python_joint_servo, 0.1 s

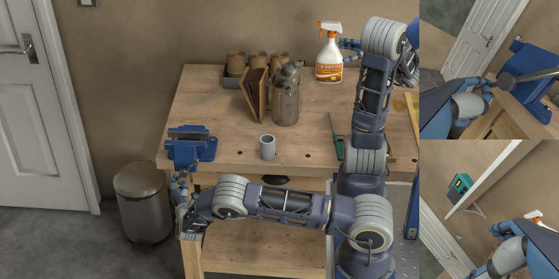R joints 92 3 -28 140 95 92 -57, 263 -466 1263, 100 8 0, 8 -99 8, 81, tips 13 -10 103, 18 89 104, 3 90 105, -11 90 102. L joints -3 79 18 76 104 58 -74, 757 -212 877, -33 -93 -13, -94 33 3, 0, tips 28 -65 80, 32 -91 101, 4 -34 54, -8 -32 49. Torso joints 578. Camera 385 1241 2328, 15 -75 -64, -99 -14 -6
right.servo_j([1.599, 0.060, -0.492, 2.447, 1.653, 1.610, -0.989])
right.gripper.move(0.081)
right.move_thumb(0.013, -0.010, 0.103)
right.move_index(0.018, 0.089, 0.104)
right.move_middle(0.003, 0.090, 0.105)
right.move_ring(-0.011, 0.090, 0.102)
left.servo_j([-0.058, 1.374, 0.314, 1.333, 1.820, 1.011, -1.300])
left.gripper.move(0.000)
left.move_thumb(0.028, -0.065, 0.080)
left.move_index(0.032, -0.091, 0.101)
left.move_middle(0.004, -0.034, 0.054)
left.move_ring(-0.008, -0.032, 0.049)
torso.move(0.578)

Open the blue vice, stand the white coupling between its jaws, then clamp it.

right.servo_j([1.601, 0.061, -0.493, 2.446, 1.651, 1.613, -0.989])
left.servo_j([-0.036, 1.341, 0.334, 1.549, 1.909, 1.039, -1.492])
left.move_thumb(0.028, -0.066, 0.080)
left.move_index(0.028, -0.099, 0.099)
